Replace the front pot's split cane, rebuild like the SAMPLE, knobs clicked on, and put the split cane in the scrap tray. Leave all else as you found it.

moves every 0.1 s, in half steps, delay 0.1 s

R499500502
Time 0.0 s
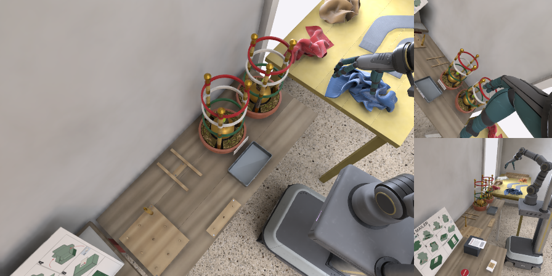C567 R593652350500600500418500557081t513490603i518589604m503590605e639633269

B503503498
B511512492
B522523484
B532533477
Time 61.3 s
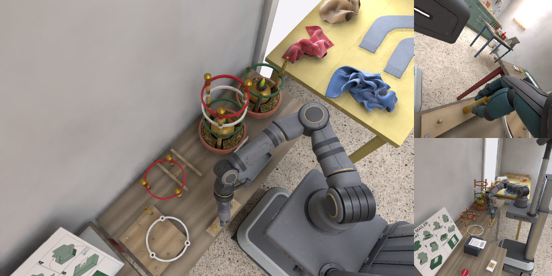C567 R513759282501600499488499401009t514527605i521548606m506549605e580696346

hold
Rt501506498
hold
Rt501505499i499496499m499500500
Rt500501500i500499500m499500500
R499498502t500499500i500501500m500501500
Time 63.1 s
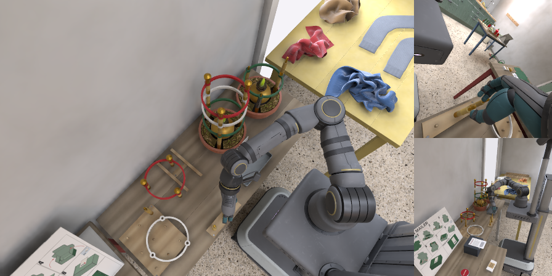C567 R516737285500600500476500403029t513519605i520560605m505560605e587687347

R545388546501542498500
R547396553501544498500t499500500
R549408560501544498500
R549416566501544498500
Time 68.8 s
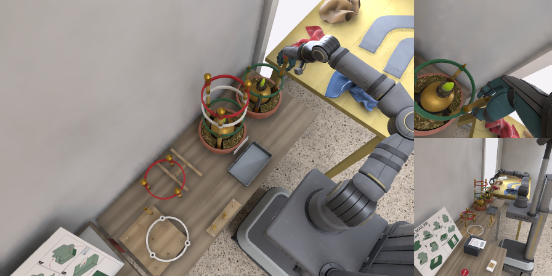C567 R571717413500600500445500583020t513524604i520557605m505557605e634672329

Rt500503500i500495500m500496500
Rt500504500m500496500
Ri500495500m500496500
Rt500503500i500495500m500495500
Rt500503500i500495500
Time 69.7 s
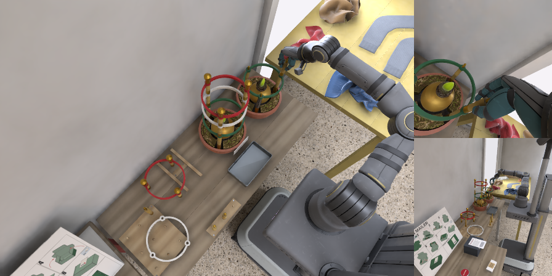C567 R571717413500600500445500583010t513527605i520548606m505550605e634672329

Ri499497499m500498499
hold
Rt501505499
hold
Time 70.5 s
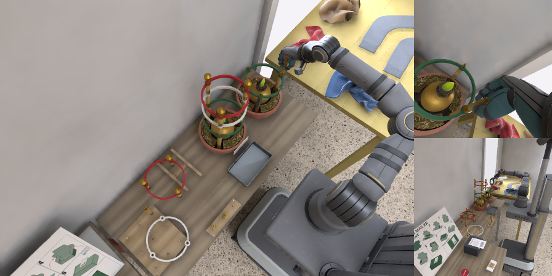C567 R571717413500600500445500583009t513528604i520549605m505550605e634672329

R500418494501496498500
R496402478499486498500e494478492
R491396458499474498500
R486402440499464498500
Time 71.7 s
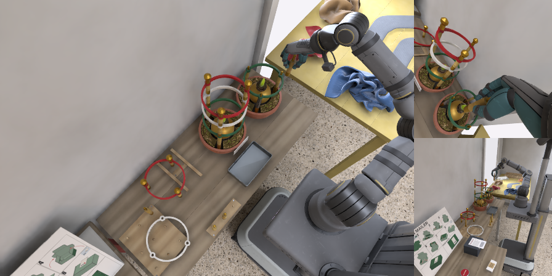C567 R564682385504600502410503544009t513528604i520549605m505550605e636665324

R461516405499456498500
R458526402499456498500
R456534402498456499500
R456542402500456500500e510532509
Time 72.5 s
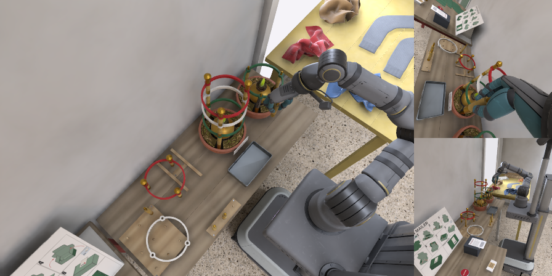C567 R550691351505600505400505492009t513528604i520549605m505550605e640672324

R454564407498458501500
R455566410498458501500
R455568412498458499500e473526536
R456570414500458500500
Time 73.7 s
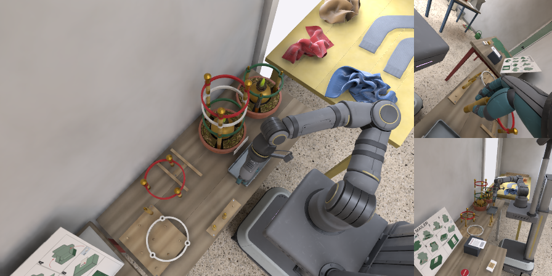C567 R529728308500600504435503424009t513528604i520549605m505550605e620684342

R476568453496456499500
R479566458496456501500
R481564463496456501500
R482564468498456499500
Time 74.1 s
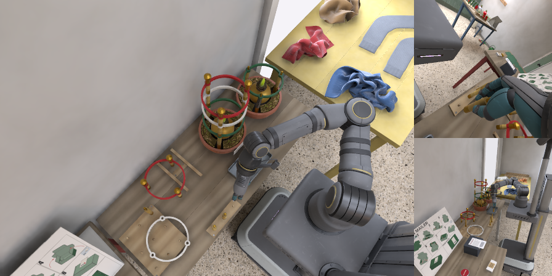C567 R525740299500600502458502409009t513528604i520549605m505550605e608690346

R485562473498458499500
R490556478498464499500e447534503
R494546486498472499500e463532500
R496530493
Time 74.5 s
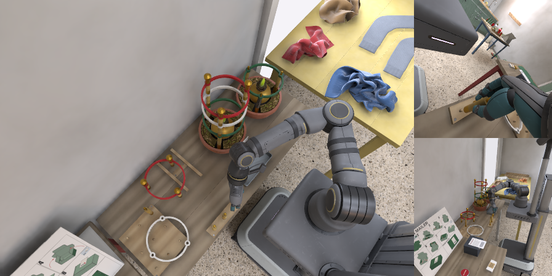C567 R522751293500600500482500402009t513528604i520549605m505550605e596696348

hold
hold
hold
hold
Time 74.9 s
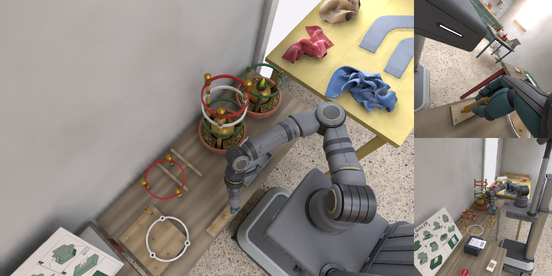C567 R521755292500600500489500401009t513528604i520549605m505550605e593699348

hold
hold
R501498502
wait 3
R501502502
R501506502
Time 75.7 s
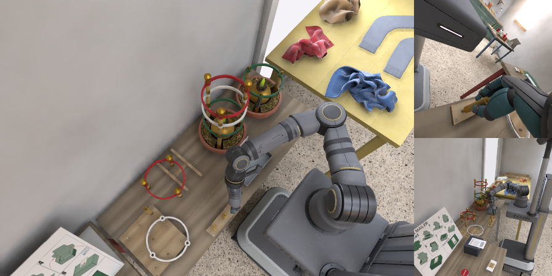C567 R522755293500600500489500401009t513528604i520549605m505550605e594699348

R501510502
R502514501
R502518501
R500520500
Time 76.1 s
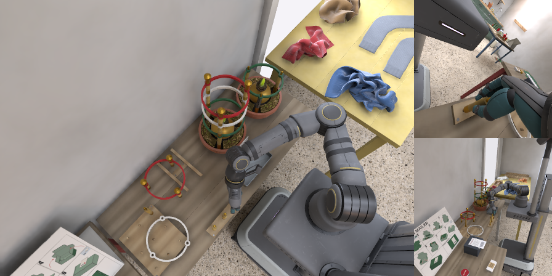C567 R522757293500600500489500401009t513528604i520549605m505550605e594699347

R500514500
hold
hold
hold
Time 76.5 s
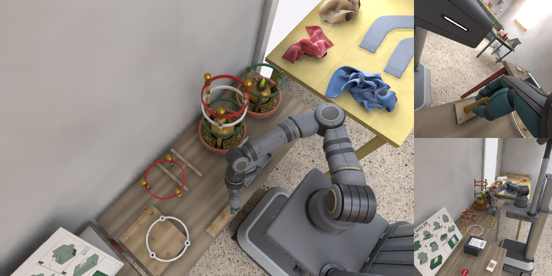C567 R522759293500600500489500401009t513528604i520549605m505550605e594700347

Rt500503499i500499500m500499500
R499498502t500501500i500499500m500499500
Rt500499500i500501500m500501500
Rt500498500i500502500m500502500
Rt500497500i500503500m500503500
R500496500t500497500i500503500m500503500
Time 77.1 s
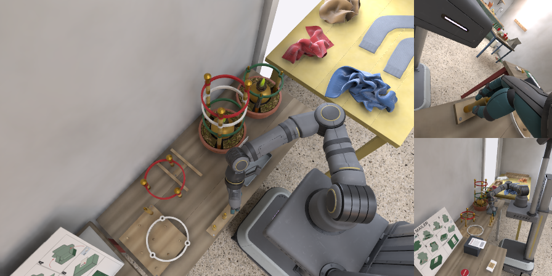C567 R522759293500600500489500401011t513527604i520550606m506552605e594700347

R500484500t500493500i500508500m500507500
R502468501
R503444503498508499500i500506500
R507422506498518499500e533476501
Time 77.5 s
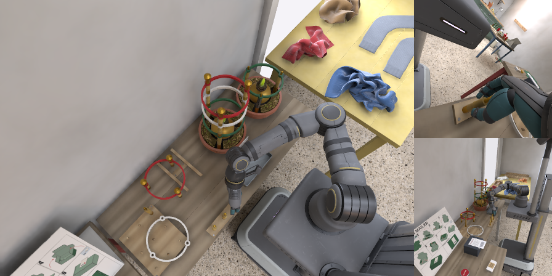C567 R522757293500600500489500401023t513521604i520557606m506558605e594699348

R511408514498530501500
R513402518496538501500t500501500i500499500m500499500
R516406523496542501500i500499500
R519412528496544501500
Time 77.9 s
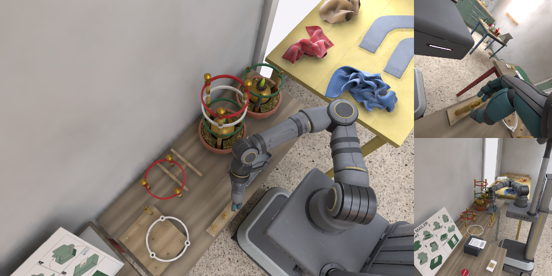C567 R523742295499600499474499403027t513520604i520559606m506559605e601694347

R521422535495544503500
R523430542493544502500e578484477
R523438548493544502500t500499500e579490473
R526444553495544503500e576492468
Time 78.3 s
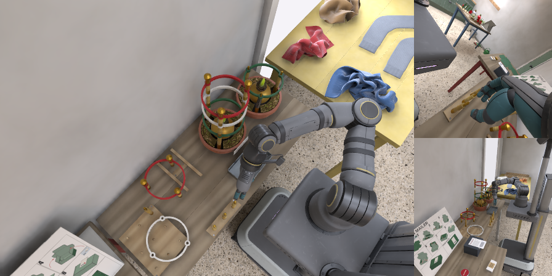C567 R527728300497600496449496414025t513521604i520558606m506558605e614688345

R530454563495546503500e578496462
R534462570495544503500e579500458
R537472580495544503500e574504455
R539480586496544505500e568510451
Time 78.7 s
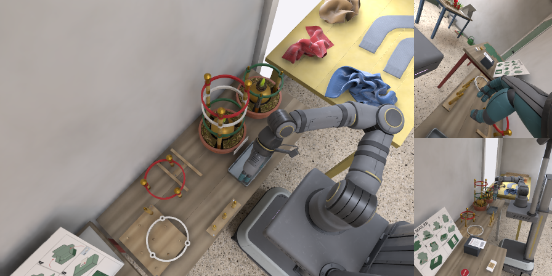C567 R532719311494600494428492431026t513520604i520558606m506558605e628687339

R541488595496544505500e565512450
R543496602498544506500e558516450
R546502607498542506500e549520454
R547508610498542506500
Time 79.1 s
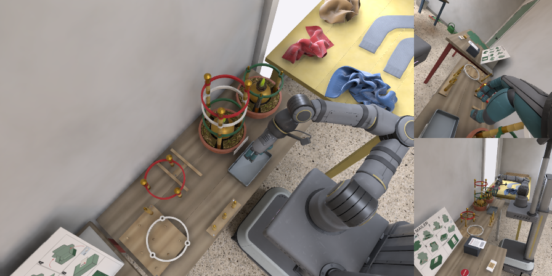C567 R538716327489599494413488453026t513520604i520558606m506558605e640689330

R547512610498542506500
R547516611498542506500
R547518611498542506500
R547518610500542506500e517514478
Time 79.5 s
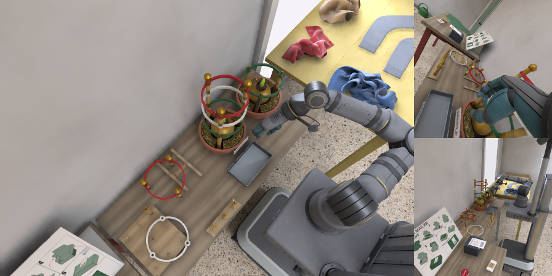C567 R546718346484599496404483477026t513520604i520558606m506558605e647692323

R546518607500542506500e514512481
R543518602500542506500e513508485
R540516597501544504500e510502488
R538512590503544505500
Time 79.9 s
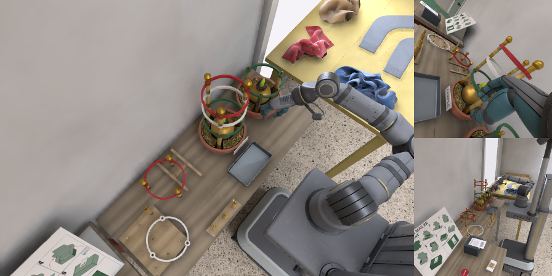C567 R554721365479598500402479502026t513520604i520558606m506558605e649694319

R535506581503544505500
R531502573504544507500
R529500567504544507500
R526498560504546507500
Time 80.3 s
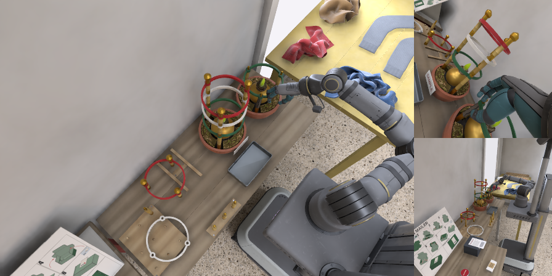C567 R561723380477597506407476527026t513520604i520558606m506558605e651693317

R524496553505546506500e506468485
R520494547505544506500e503464488
R518496539503542505500e501456488
R514498531503538503500e500448487
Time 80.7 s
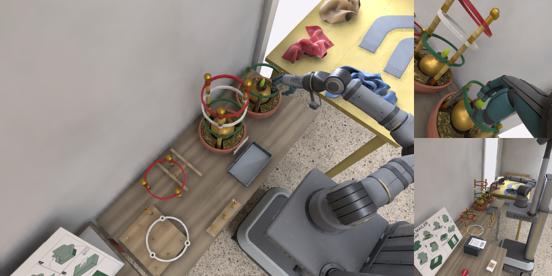C567 R565722390476596515419472551026t513520604i520558606m506558605e652689315

R509500519504526501500
hold
hold
R498500499500500500500
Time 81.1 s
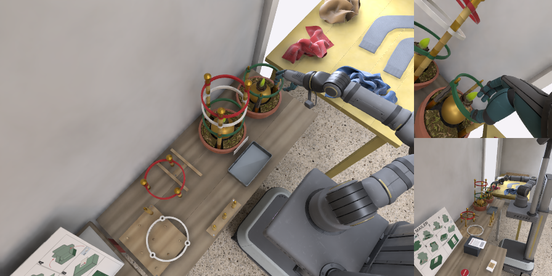C567 R567722395477595521429469564026t513520604i520558606m506558605e652682314

R498500499
R498504499
R500524500
R498546499t500503500i500497500m500498500
R498552499i500498500m500499500
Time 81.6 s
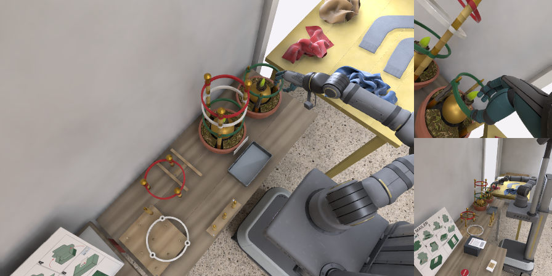C567 R567724395477595521429469564026t513520604i520558606m506558605e652682314

R498542499t500507499i499496499m500497499
R498524499t500501500i500499500m499500500
Rt500503499i500497499m500498499
Rt500499500i500501500m500500501
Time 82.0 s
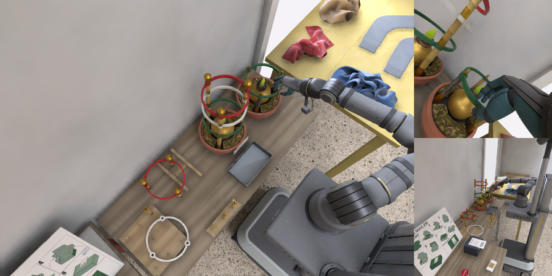C567 R567731394477595521429469564019t513524604i520555605m505556605e652683314

R499500502t500502500i500499500m500499500
Rt500499501
Rt500503500i500496500m500495500
Rt500503500i500496500m500496500
Rt500504500i500496500m500496500
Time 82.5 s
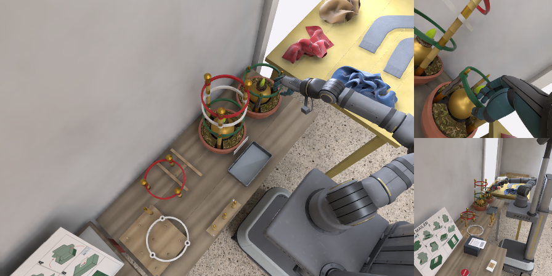C567 R567731395477595521429469564016t513525604i520553605m505554605e652684314

Rt500504500i500496500m500496500
Ri500495500m500496500
Rt500504500i500495500m500496500
Rt500504500i500495500m500495500
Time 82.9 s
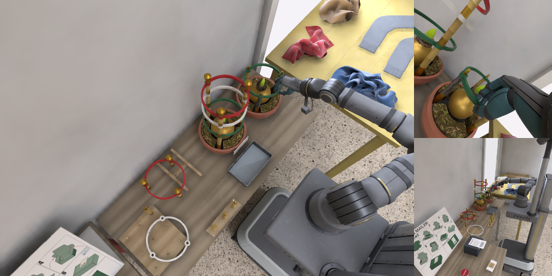C567 R567731395477595521429469564007t513529604i520548605m505549605e652684314

Rt500499500i500500499
Rt500502499i500498499m500500499
Rt500507498i499497499m500499499
Rt501512496i499495499m500498498
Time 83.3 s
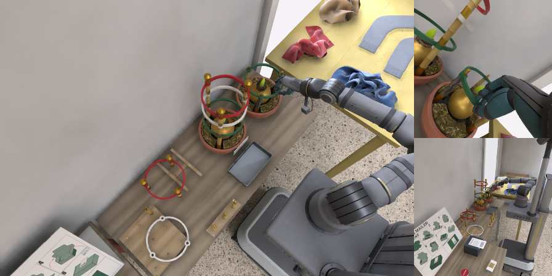C567 R567731395477595521429469564006t513529605i520547605m505547605e652683314

Rt501512496i498494498m500496498
Rm500495498
hold
Ri499494498m499495498
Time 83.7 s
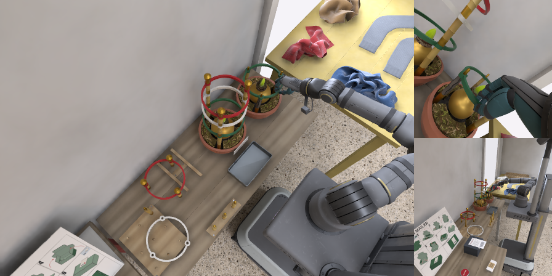C567 R567731395477595521429469564003t513531604i520547605m505547605e652683314

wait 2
R498482499
R498462499
R498434499e502488492
R500414500
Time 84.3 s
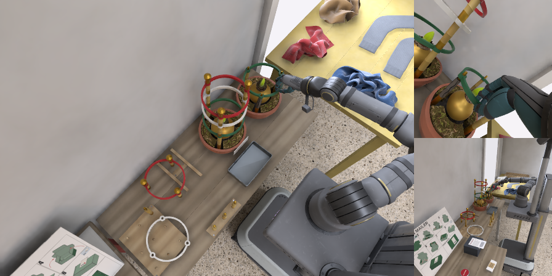C567 R567727394477595521429469564003t513531604i520547606m505547605e652682314

R500392500
R499376498499498502500
R496368493499494502500e492472500
R494366486500492500500e491476502
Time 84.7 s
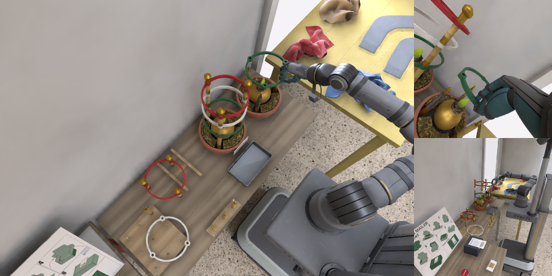C567 R567708394477595520429469563003t513531604i520547606m505547605e651678313

R490366476500490500500e488474505
R489368468500486500500e488474505
R484374456500482500500e486472506
R477384443500476500500e485476508
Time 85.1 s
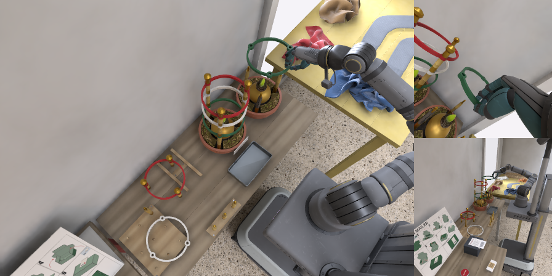C567 R566685390476595519425469559003t513531604i520547606m505547605e649673313

R467398428500470500500e486482511
R460414415499466502500
R450434406500464500500t501509497
R442454400500462500500
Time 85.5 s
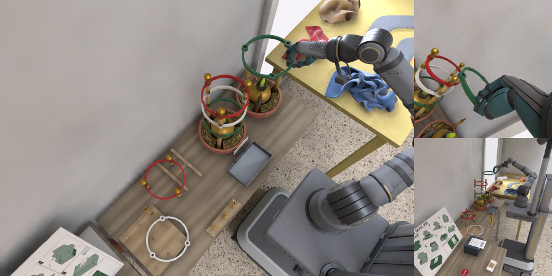C567 R560667376472595514416469544003t513531604i520547606m505547605e647670315

R433474395498460499500
R428490396498460501500
R424504397498462501500
R421516398500464500500e481508530
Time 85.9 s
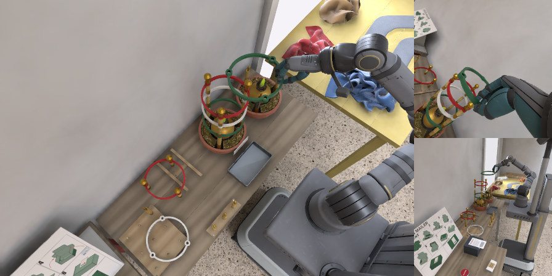C567 R549662358470595508408469524003t513531604i520547606m505547605e645668317

R419526399500464500500e478508533
R420534402500464500500
R419542406498464501500
R419550408498464501500
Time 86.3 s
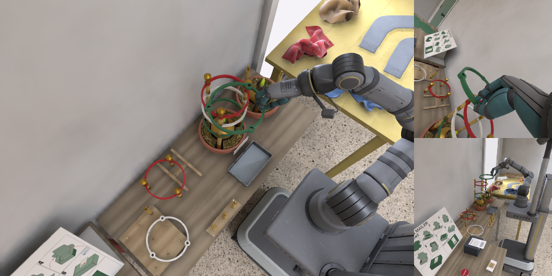C567 R536667340469595502405469503003t513531604i520546606m505547605e641669322

R419558412499466502500
R421564414500468500500
R422570417500468500500
R421574421500468500500
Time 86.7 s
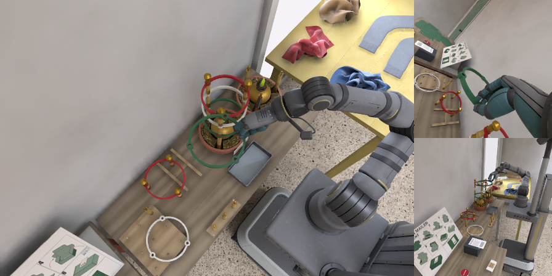C567 R522677324470595495406470484003t513531604i520546606m505547605e634668328

R422578423499468502500
R423582428499470502500
R426588431499470502500
R426592433499472502500
